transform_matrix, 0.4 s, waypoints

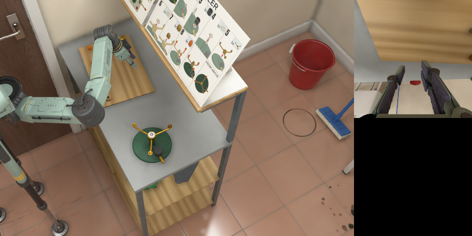R 770 -22 106, 41 -8 -91, 20 98 0, 39. Base. Camera 175 -1109 1601, 33 41 -85, 80 -60 2
matrix: -0.890 0.203 0.408 0.770 0.186 0.979 -0.082 -0.022 -0.416 0.002 -0.909 0.106; gripper: 0.039
base: 0.000 0.000 0.000

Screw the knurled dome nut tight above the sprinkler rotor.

matrix: -0.992 -0.016 0.127 0.823 -0.019 1.000 -0.021 0.122 -0.127 -0.024 -0.992 0.086
